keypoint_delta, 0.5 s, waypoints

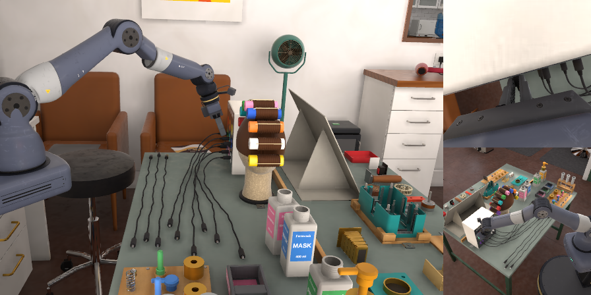R 19 435 1462, 36 93 3, 9 -1 -100, 12. Base. Camera 545, 1 32 95, 100 -4 0

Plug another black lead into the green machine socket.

R497501499505498517507498487 B501499499
